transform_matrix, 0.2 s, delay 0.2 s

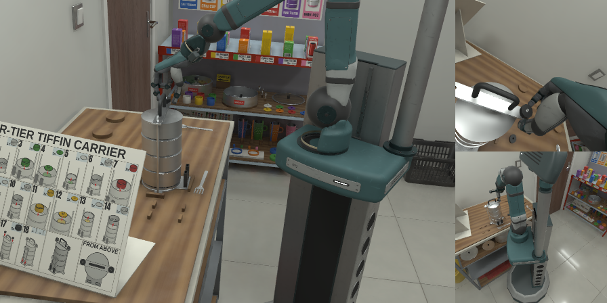R 235 -410 1146, 7 1 -100, 26 -97 1, 19, tips 15 23 125, 15 71 126, 6 43 73. Base. Camera 1176 459 1620, -74 -51 -45, -59 80 6
matrix: 0.963 0.261 0.072 0.235 0.261 -0.965 0.014 -0.410 0.073 0.005 -0.997 1.146; gripper: 0.019; thumb: 0.015 0.023 0.125; index: 0.015 0.071 0.126; middle: 0.006 0.043 0.073
base: 0.000 0.000 0.000

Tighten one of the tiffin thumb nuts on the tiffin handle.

matrix: 0.631 0.743 -0.225 0.237 0.699 -0.670 -0.250 -0.409 -0.336 0.000 -0.942 1.147; gripper: 0.010; thumb: 0.015 0.029 0.125; index: 0.015 0.064 0.126; middle: 0.006 0.043 0.074
